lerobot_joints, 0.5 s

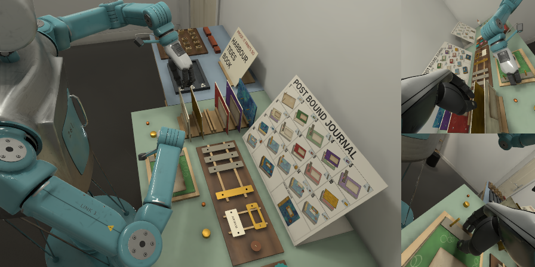R joints 60 35 -69 112 73 -61 -22, 399 -31 30, -1 3 -100, 3 100 3, 30, tips 14 23 124, 21 68 126, 4 68 125. L joints 88 45 -66 113 82 -71 10, 493 111 208, 0 0 -100, -57 82 0, 6, tips 15 -36 125, 21 -57 125, 4 -57 125. Torso joints 258. Base. Camera 368 -622 781, 17 65 -74, 97 -25 1
{"right_j1.pos": 60.4, "right_j2.pos": 35.1, "right_j3.pos": -69.1, "right_j4.pos": 112.3, "right_j5.pos": 73.3, "right_j6.pos": -61.5, "right_j7.pos": -21.6, "right_grip.pos": 31, "right_thumb_x.pos": 14.4, "right_thumb_y.pos": 23.0, "right_thumb_z.pos": 123.9, "right_index_x.pos": 21.2, "right_index_y.pos": 67.5, "right_index_z.pos": 125.8, "right_middle_x.pos": 3.7, "right_middle_y.pos": 68.4, "right_middle_z.pos": 125.1, "left_j1.pos": 87.9, "left_j2.pos": 45.2, "left_j3.pos": -66.2, "left_j4.pos": 112.6, "left_j5.pos": 81.8, "left_j6.pos": -70.7, "left_j7.pos": 10.0, "left_grip.pos": 6, "left_thumb_x.pos": 14.9, "left_thumb_y.pos": -36.2, "left_thumb_z.pos": 124.5, "left_index_x.pos": 21.0, "left_index_y.pos": -56.7, "left_index_z.pos": 125.0, "left_middle_x.pos": 4.2, "left_middle_y.pos": -57.4, "left_middle_z.pos": 125.1, "t1.pos": 258.3, "forward.pos": 0.0, "left.pos": 0.0, "turn_left.pos": 0.0}

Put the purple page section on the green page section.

{"right_j1.pos": 62.7, "right_j2.pos": 37.5, "right_j3.pos": -59.7, "right_j4.pos": 106.8, "right_j5.pos": 86.1, "right_j6.pos": -61.0, "right_j7.pos": -17.4, "right_grip.pos": 21, "right_thumb_x.pos": 15.2, "right_thumb_y.pos": 27.7, "right_thumb_z.pos": 123.9, "right_index_x.pos": 21.3, "right_index_y.pos": 64.5, "right_index_z.pos": 124.8, "right_middle_x.pos": 3.7, "right_middle_y.pos": 64.4, "right_middle_z.pos": 125.1, "left_j1.pos": 87.9, "left_j2.pos": 45.1, "left_j3.pos": -66.2, "left_j4.pos": 112.6, "left_j5.pos": 81.8, "left_j6.pos": -70.7, "left_j7.pos": 10.0, "left_grip.pos": 6, "left_thumb_x.pos": 14.7, "left_thumb_y.pos": -36.2, "left_thumb_z.pos": 125.0, "left_index_x.pos": 21.5, "left_index_y.pos": -57.0, "left_index_z.pos": 124.7, "left_middle_x.pos": 4.2, "left_middle_y.pos": -57.5, "left_middle_z.pos": 124.8, "t1.pos": 258.3, "forward.pos": 0.0, "left.pos": 0.1, "turn_left.pos": 0.0}
